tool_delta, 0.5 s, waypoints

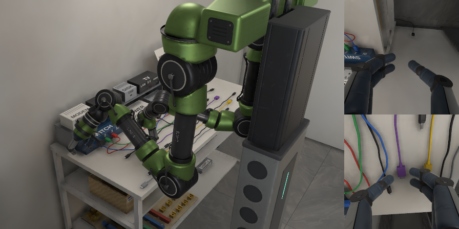R -89 929 1295, -6 100 -8, 81 0 -59, 29, tips 0 -23 146, 12 23 147, -12 23 147. L -313 792 1063, -34 90 26, -60 0 -80, 24, tips 0 21 145, 12 -20 147, -12 -20 147. Base. Camera 1764, 2 51 86, 100 -3 0

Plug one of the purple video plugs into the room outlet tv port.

R501498534500501498501t500499500i500501500m500500500 L500500500500500500501t500500500i500500500m500500500
